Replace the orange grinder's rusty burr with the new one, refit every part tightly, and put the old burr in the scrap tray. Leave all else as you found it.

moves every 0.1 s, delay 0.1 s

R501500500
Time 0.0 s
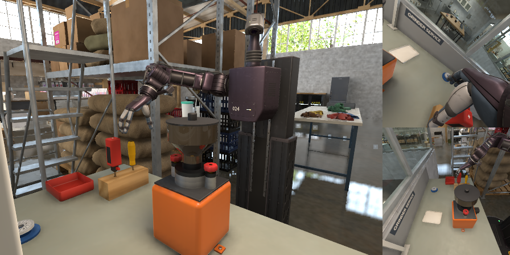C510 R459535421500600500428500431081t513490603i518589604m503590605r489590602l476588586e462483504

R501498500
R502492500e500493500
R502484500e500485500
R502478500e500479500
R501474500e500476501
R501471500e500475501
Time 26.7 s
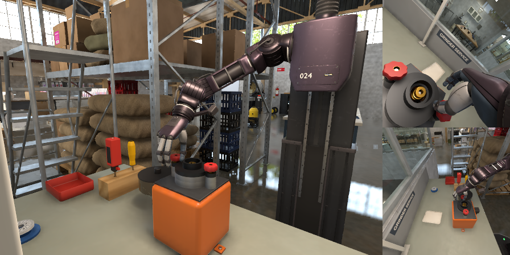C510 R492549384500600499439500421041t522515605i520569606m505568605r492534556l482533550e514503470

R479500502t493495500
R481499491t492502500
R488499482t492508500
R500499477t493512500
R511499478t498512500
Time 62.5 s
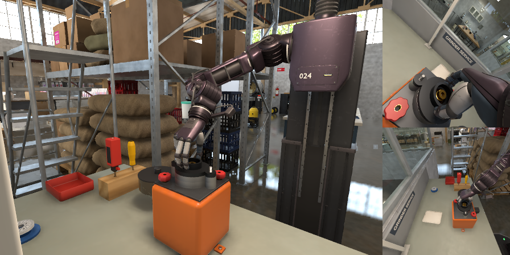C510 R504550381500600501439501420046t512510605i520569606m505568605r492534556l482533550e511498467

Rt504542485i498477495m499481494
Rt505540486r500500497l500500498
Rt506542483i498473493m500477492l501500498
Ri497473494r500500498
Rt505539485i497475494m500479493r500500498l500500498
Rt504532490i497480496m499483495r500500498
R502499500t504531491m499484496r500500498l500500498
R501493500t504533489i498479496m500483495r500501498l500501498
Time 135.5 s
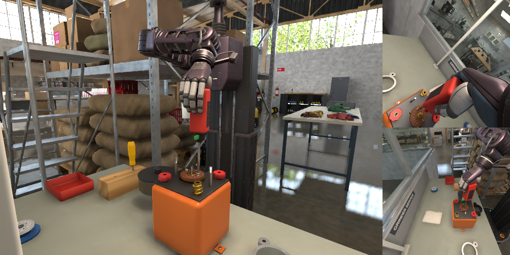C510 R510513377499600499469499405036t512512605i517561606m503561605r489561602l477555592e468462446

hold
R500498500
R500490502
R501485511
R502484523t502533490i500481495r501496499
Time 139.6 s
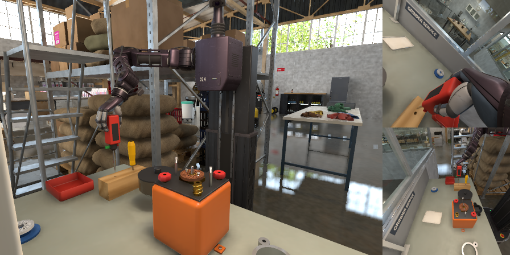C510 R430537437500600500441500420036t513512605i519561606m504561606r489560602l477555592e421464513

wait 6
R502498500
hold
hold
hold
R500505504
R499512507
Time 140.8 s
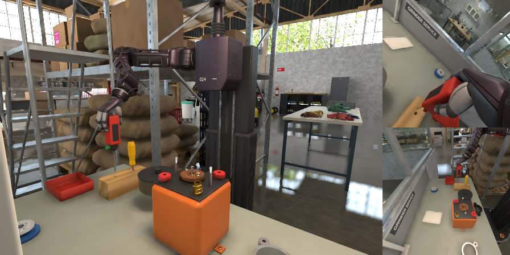C510 R430537437500600500441500420036t513512605i519561606m504561606r489560602l477555592e421464513

R499514508
R500511506
R501508503
R502506501
hold
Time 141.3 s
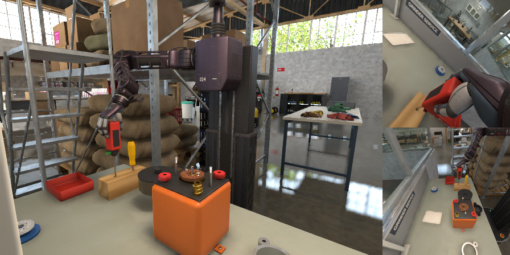C510 R429544440500600500441500420036t513512605i519561606m504561606r489560602l477555592e421468515

hold
hold
R502509500e500502496
R502520500
R501525499
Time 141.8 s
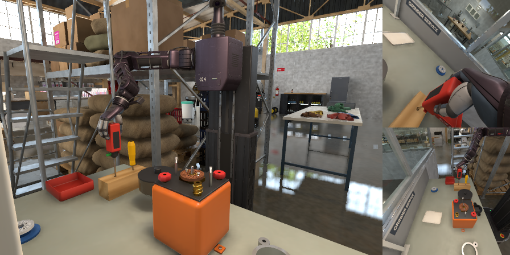C510 R429546440500600500441500420036t513512605i519561606m504561606r489560602l477555592e421469514

R501524500
R501519501
R502513500
R502506500
hold
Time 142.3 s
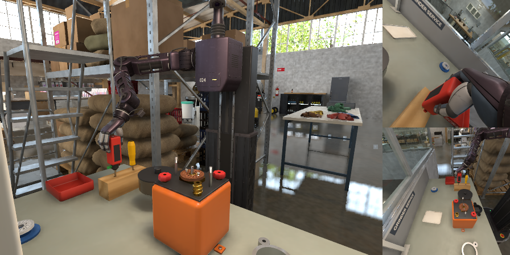C510 R429558440500600500441500420036t513512605i519561606m504561606r489560602l477555592e422476511

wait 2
R502499500t500517497i499490498m500494498r501499500
Rt500499500i500499500m500499500r500499500
Rt500498500i500502500m500502500r500502500l500502500
Rt500497500i500504500m500504500r500504500l500505500
Rt500493499i500511499m500511499r500512500l500515500
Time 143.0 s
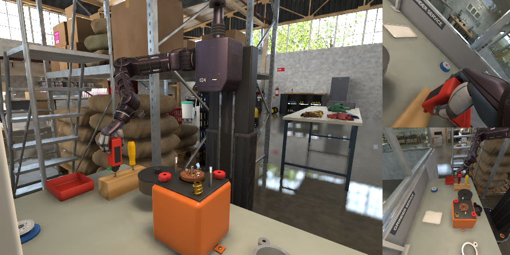C510 R429559440500600500441500420040t513509605i518562606m504562606r489561602l477555592e422477510

Rt500489499i500515499m500514499r500515500l499521499
Rt500493500i500511500m500511500l500517499
Ri499505500m500505500
Rt499501500l501502499
hold
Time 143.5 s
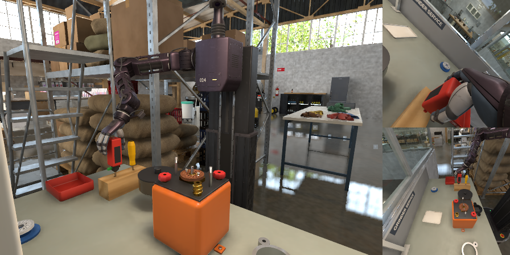C510 R429559440500600500441500420064t513500605i518577606m504577605r489577603l476577591e422476511

hold
hold
R501483500l499503499
R502467499t500494500i500505500m500506500r500506500l499508497e498479506
R507458495t500492500i500508500m500508500r500508500l499509496e498473503
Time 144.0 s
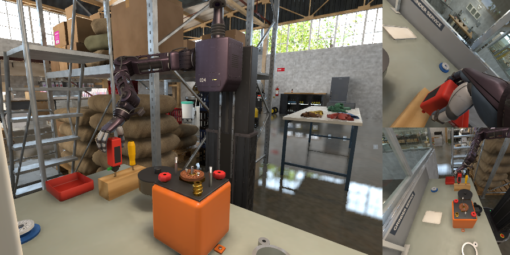C510 R429554440500600500441500420063t512501604i517577605m504577605r489577602l477576591e422475511

R515459489500499500500t500494500i500506500e499476495
R529474478501497500500l500504498e502487477
R540490469501496500500e505497459
R545499464500496500500
R546501464500496500500
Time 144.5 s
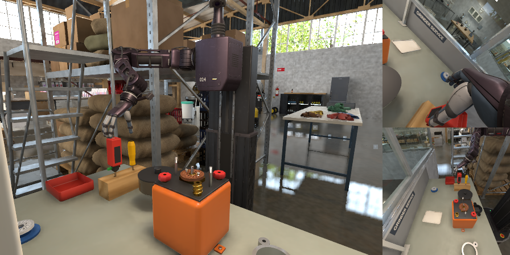C510 R442541429500600500444500417078t512494604i518584605m504584605r489585603l477583588e423466503

R545500466500495500500e516505454
R545500466500495500500e520505454
R546500465499496500500e524506454
R546501466500496500500e528505455
R546499465500495500500e530506459
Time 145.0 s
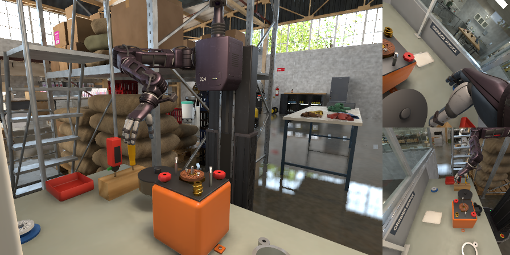C510 R466541411500600501451500413078t512494604i518584605m504584605r489585603l477583588e432469477

R546499465499495500500e532507462
R546500465499495500500e535507464
R545500466500496500500e538507466
R545499465499496500500e541505468
R544500467499496500500e539512474
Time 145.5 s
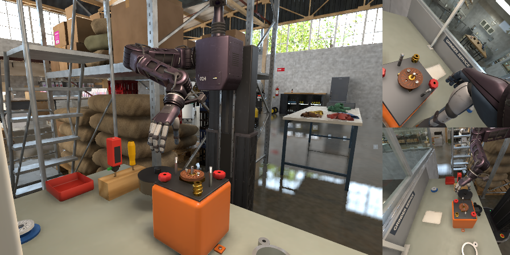C510 R490541392500600501458501409078t512494604i518584605m504584605r489585603l477584588e450472457

R536497471499496500500e531518483
R525494478e523520490
R513495488e513513496
R504498497500499500500
hold
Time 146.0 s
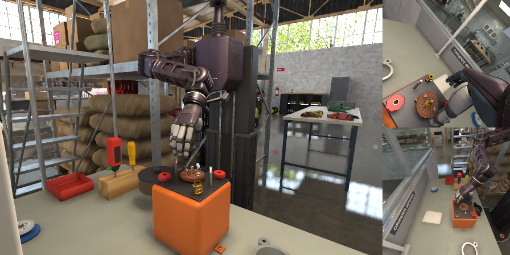C510 R504540380500600501462500407078t512494604i518584605m504584605r489585603l477584588e465479448

R500500501
hold
Rt500499500i500501500r500499500
Rt500498499i501502499m500502500r500484499l500494502
Rt500497499i502503499m501504500r501461487l502473502
Rt500496499i502504499m502504500r502454466l505452485
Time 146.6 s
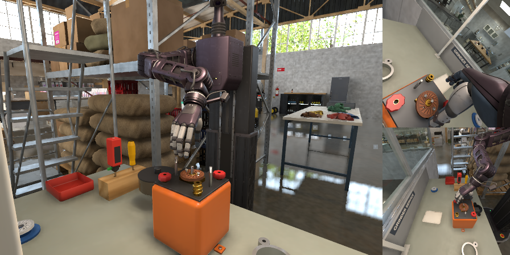C510 R504540380500600501463501407080t512493604i518586605m504586605r489574602l477579590e465480448

Rm501503500r502469457l505458463
Rm501502500r501488471l502480462
Rl501498476
Rr500500498l500502493
R501501500t500505501i500495501m500495500r500500496l500500497
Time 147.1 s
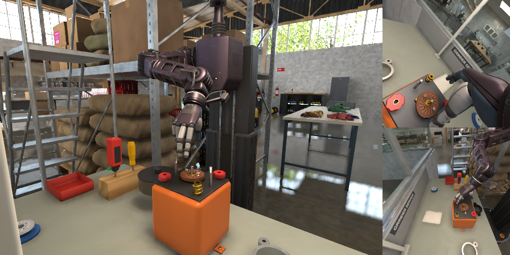C510 R504540380500600501463501407081t512489603i520589604m505590605r491534559l482533552e465479448

R500506501499500500500t501511503i500495502m500494501l500500498e499509502
R500511501t500503501i500497501m500496500l500500499e499516504
R500509501e500513503
Re500506502
hold
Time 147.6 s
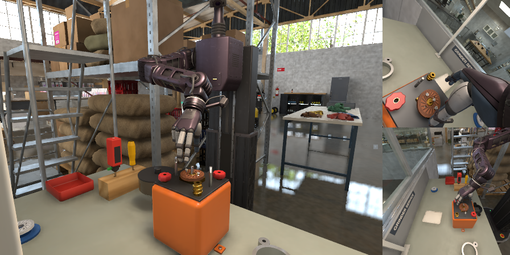C510 R503543380500600500463500407078t512494605i520585606m505584605r491534556l482533550e465484449

hold
hold
Rt500501500
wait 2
R501511502t500502501i500501500m500499500e502513503
R502522503t500508502i500497501m500495501r500500499l501500499e504524506
R501526503t500503500i501500500m500499500l501500500e505527507
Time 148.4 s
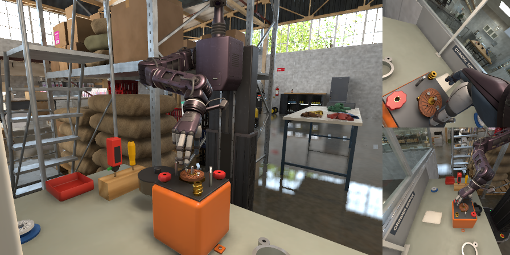C510 R504547380500600500463500407077t512495605i520586606m505584605r491534556l482533550e465486450

R501522502t500508501i500497501m500496500r500500498l500500499e505524507
R501518502t501513501i500495501m500494500r500500497l500500498e505520507
R501514501t501516501i499493502m500492500e505515505
R501508501t500493499i500503499m500503500r500500502l500500502
Rt500487497i500504498m500507499r500500502l500500501
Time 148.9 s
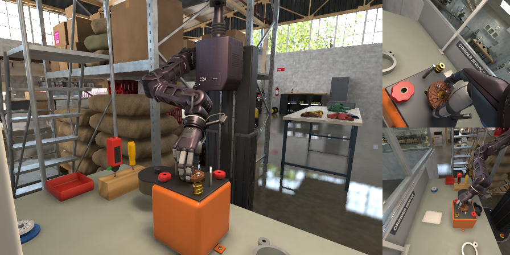C510 R504556381500600500463500407060t513506607i520580607m505577606r491534553l482533548e468498453

Rt500486497m500507499l500500502
Rt500499499i500507498m500494500r500500501
Rt500508500i500507498m500495500
Rt500508501i500502499m500497500r500501500l501500500
Rt500513501i500494501m500496500r500500498l501500498
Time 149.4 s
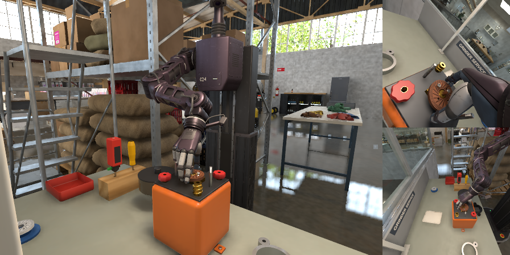C510 R504557381500600500463500407069t513500605i519585606m505578605r491534556l482533550e468499454

Rt500504500i500492500m500495500r501500500l501500500
Ri501496499m500495500r500500501l500500501
Rt500501500i500506499m500498500r500500501l500500501
Rt501511500i500505500m500496500r500500498l500500499
Rt501518499i500498501m500493499l501500498
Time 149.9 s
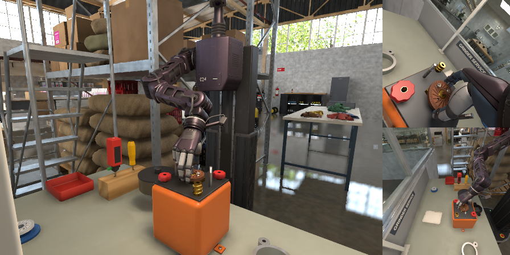C510 R504557381500600500463500407063t513504605i520583606m505576605r492534556l482533550e468499454

Rm500492499r500500497
Rt501516499i500494501m500489499l501500498
Rt501517498i499495500m500488498r500500498l500500498
Rr500500498l500500498
Rm500488499r500500498l500500498
Rm500489499r500500498
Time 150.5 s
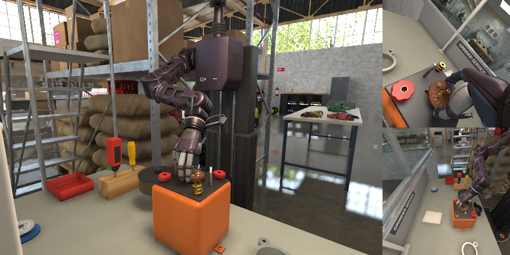C510 R504557381500600500463500407058t513507605i519578607m505576605r492534552l482533546e468499454

R501498500
R501492500r500500498l500501498
R501484500
R501480500
R501480500
R501480501t499517499i500496501r499501499l500501499
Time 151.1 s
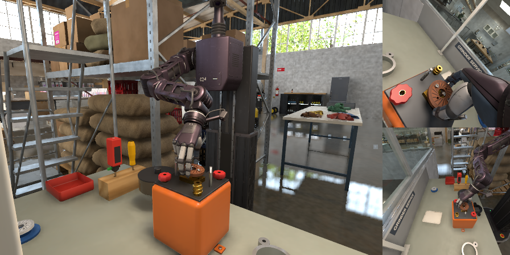C510 R504552381500600500463500407057t513507605i519579606m505576605r492533548l482534544e467496453

R500480501
R500481501
R501484500
R501489500r500501499
hold
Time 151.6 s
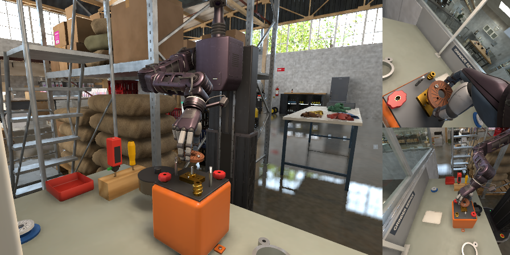C510 R504542381500600500463500407057t512507605i520579607m505576605r491534548l482535543e465492452

hold
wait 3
R501500501
hold
hold
hold
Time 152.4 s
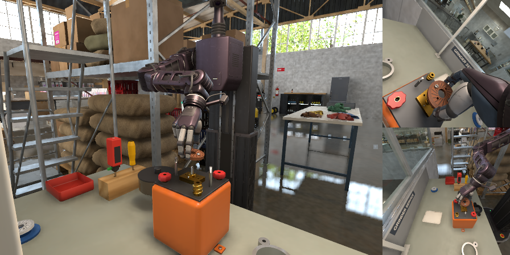C510 R504542381500600500463500407057t512507605i520579607m505576605r491535547l482535543e465492452

R489499509500501500500e487494505
R476499517500503500500e474485510
R465498522499504500500e466476513
R461498524500504500500e465472516
R460498526501504500500e466479521
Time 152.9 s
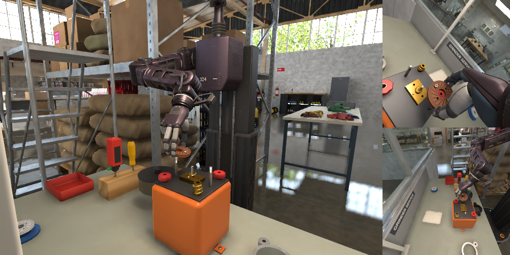C510 R492542388500600499459499409057t512507605i520579607m505576605r491535547l482535543e456486456

R460498526500505500500e469482523
R460498526500505500500e471483525
R460497525501505500500e473486527
R461498525501505500500e474492531
R461499525500505500500e477494531
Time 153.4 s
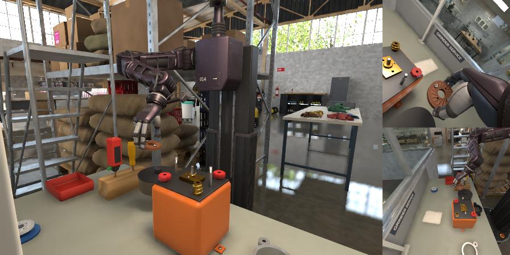C510 R470541401500600500451500413057t512507605i520579607m505576605r491535547l482535543e439477469

R460498525500505500500
R460498525500505501500
R461498525500504501500
R461498526500504500500
R461498525501505500500
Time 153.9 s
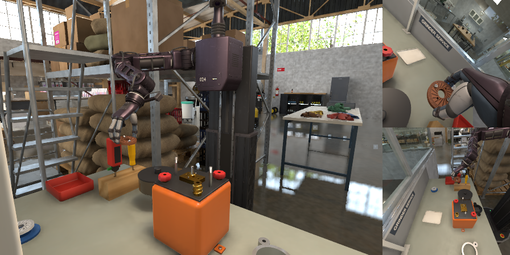C510 R448541415500600499444499417057t512507605i520579607m505576605r491535547l482535543e428474487

R461498525501505500500
R461498525500505501500
R461498525500505501500
R460498525500505500500e495493532
R460498525500505500500e497494529
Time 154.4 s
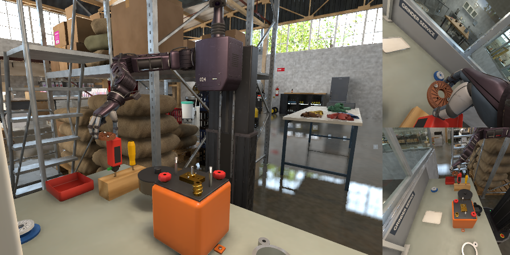C510 R427540428500600500437500423057t512507605i520579607m505576605r491535547l482535543e422473506

R461498525500505501500e498494528
R461498525500505501500
R461498525500505500500
R460498525500505500500
R460498525500505501500
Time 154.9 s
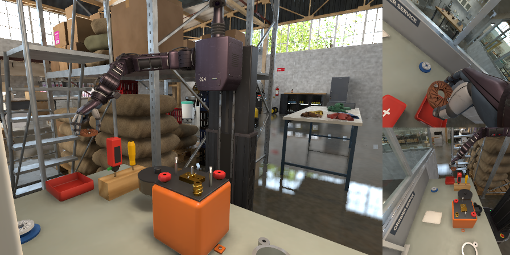C510 R404540442500600500430500429057t512507605i520579607m505576605r491535547l482535543e421470520

R462497524500505501500
R468498521500504500500
R475498516500503500500e501496508
R487498508
R496498502
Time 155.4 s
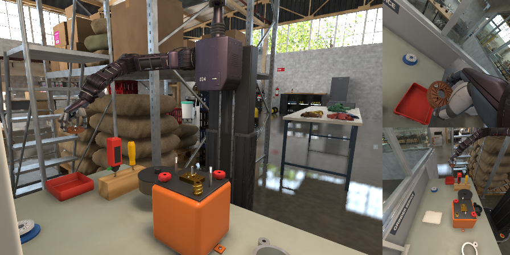C510 R387539452500600500425500434057t512507605i520579607m505576605r491535547l482535543e422470528

hold
hold
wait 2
R502498500
R503498500
hold
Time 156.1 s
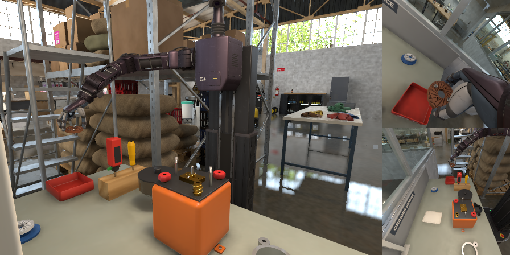C510 R386539453500600500425500434057t512507605i520579607m505576605r491535547l482535543e422469528

hold
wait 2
B500498502
B500496505
R501499500 B500494507
B500493509
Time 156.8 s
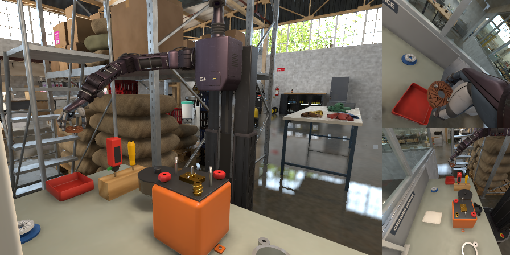C510 R387539452500600500425500433057t512507605i520579607m505576605r491535547l482535543e421469528

B500492510
B499491511
B499490512
Ri499496500m501488499r500501500 B500490512
B500490512
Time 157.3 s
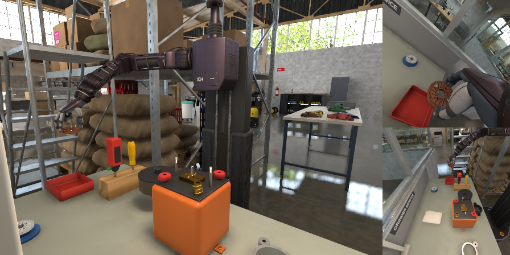C510 R385539449500600500428500431057t512507605i520579607m505576605r491535547l482535543e417469526

B500491511
B500492509
B500494507
B500496505
B500498503
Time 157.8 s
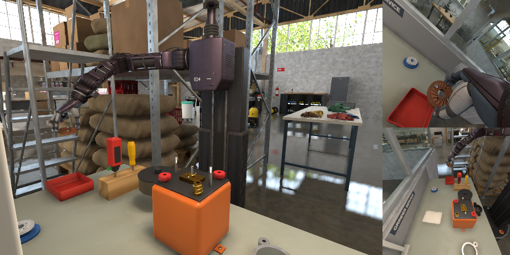C510 R384539446500600500431500428058t512507605i519579606m505576605r492536547l482535543e413469524

hold
B500500501
B500499501
B500499502
B500498502
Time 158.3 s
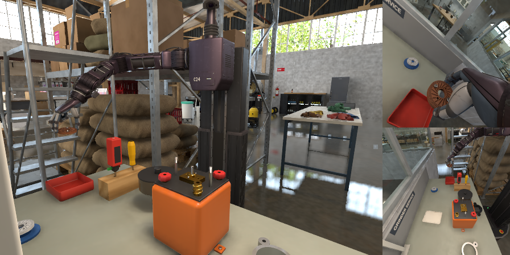C510 R384539445500600500431500427058t512507605i519579606m505576605r492536547l482535543e412469524

B500498502
B499498502
B499497503
B500497504
Rt501517498 B500497504
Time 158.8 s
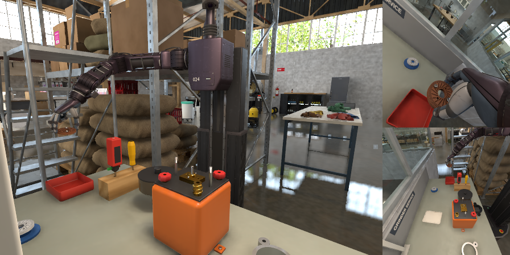C510 R384539445500600500432500427058t512507605i519579606m505576605r492536547l482535543e411469523

B500496504
B500496505
B500496506
B500496506
B500495506
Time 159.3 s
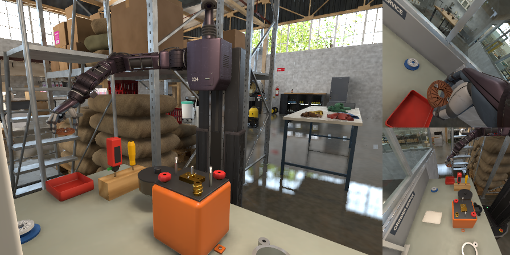C510 R383539443500600500433500426057t513508605i519579606m505576605r492536547l482535543e410469522

B500495506
B500495506
B500495506
B500494506
B500494506
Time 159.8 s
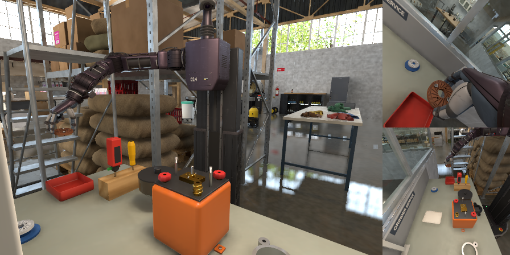C510 R382539441500600500435500424057t513508605i519579606m505576605r492536547l482535543e407469521

B499495507
B499495507
B500494507
B500494506
B500495506
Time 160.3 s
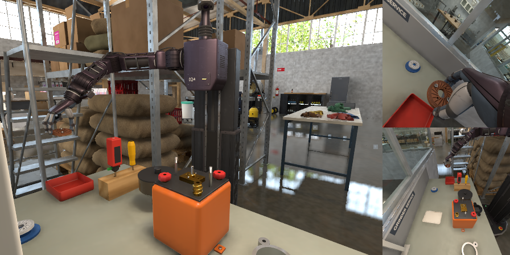C510 R382539439500600500437500423057t513508605i519579606m505576605r492536547l482535543e404469520

B500495507
B500495507
B500495506
B500495505
B500495506
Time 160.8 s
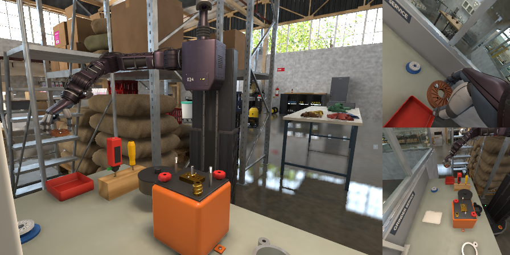C510 R381539437500600500439500421057t513508605i519579606m505576605r492536547l482535543e402469518

B500495506
B500496505
B499496504
B499497504
B500497504
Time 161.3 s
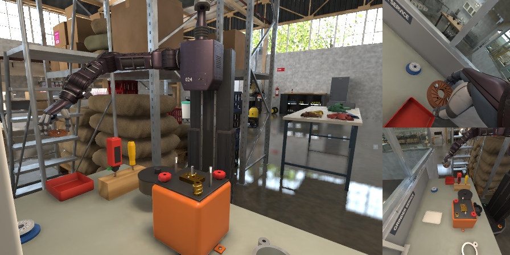C510 R381539435500600500440500420057t513508605i519579606m505576605r492536547l482535543e400469517

B500497504
B500497503
B500498503
B500498502
B500498502
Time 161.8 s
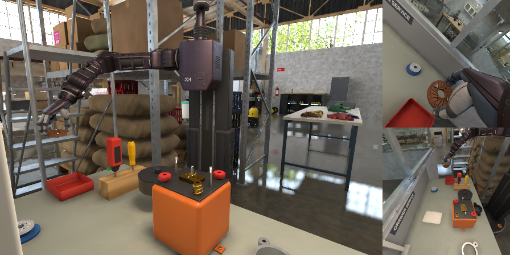C510 R380539434500600500441500419057t513508605i519579606m505576605r492536547l482535543e399469516

hold
hold
B500499501
B504493508
B510481520
